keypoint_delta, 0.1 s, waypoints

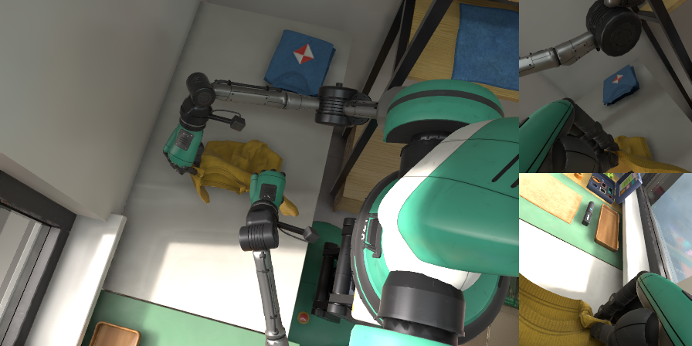R -161 976 358, 0 100 -1, -49 -1 -87, 0, tips 19 41 125, 22 56 127, 4 47 125, -13 47 122, -28 49 109. L 39 978 302, 4 96 26, -15 26 -95, 0, tips 16 -41 124, 22 -51 126, 4 -48 125, -12 -47 122, -28 -49 109. Base. Camera 1199, 0 94 33, 100 0 0

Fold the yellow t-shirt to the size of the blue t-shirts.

R499501499502500503502500503t503545471i496468484m502489493r500500500l500500500 L500501500501499500501499500t506456471i495529484m501511493r500499500l500499500 B500500500
